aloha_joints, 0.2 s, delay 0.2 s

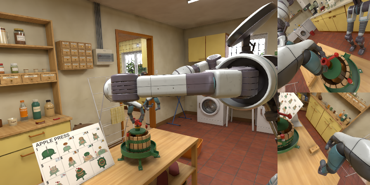R joints 125 31 -119 94 -98 35 -147, 799 -11 274, 0 1 -100, 79 61 0, 31, tips 24 23 135, 24 93 136, 9 55 93. L joints 111 55 -98 88 130 -77 -87, 677 265 277, 0 -3 -100, 38 92 -3, 24, tips 22 -37 153, 33 -84 155, 9 -79 154. Torso joints 504. Camera -217 1003 628, 75 -65 -14, -66 -75 -5
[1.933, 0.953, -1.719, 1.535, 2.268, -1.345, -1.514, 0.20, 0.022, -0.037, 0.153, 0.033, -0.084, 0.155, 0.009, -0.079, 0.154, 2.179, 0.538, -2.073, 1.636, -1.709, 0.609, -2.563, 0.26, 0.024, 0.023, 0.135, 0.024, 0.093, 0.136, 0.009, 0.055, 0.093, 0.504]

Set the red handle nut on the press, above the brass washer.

[1.933, 0.822, -1.726, 1.417, 2.249, -1.651, -1.889, 0.07, 0.026, -0.068, 0.142, 0.031, -0.063, 0.148, 0.008, -0.064, 0.148, 2.182, 0.538, -2.073, 1.639, -1.712, 0.610, -2.558, 0.26, 0.024, 0.024, 0.134, 0.024, 0.093, 0.136, 0.009, 0.054, 0.092, 0.503]
